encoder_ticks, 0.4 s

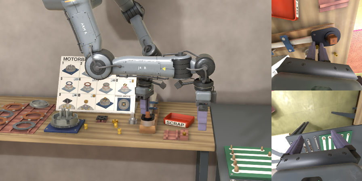R joints 12 0 0 84 0 -96 0, 505 -243 217, 0 0 -100, 0 100 0, 94. L joints 30 45 -87 96 -46 -42 -79, 262 214 87, 0 0 -100, -37 -93 0, 14. Torso joints 752. Base. Camera 425 -1711 775, -10 95 -29, 99 11 0
2188,2047,2044,2998,2051,958,2050,94,2395,2554,1058,3141,1521,1568,1152,14,752,0,0,2048

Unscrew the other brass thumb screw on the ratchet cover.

2187,2047,2043,2999,2051,958,2050,94,2281,2549,1214,3138,1491,1521,1636,0,752,0,0,2048
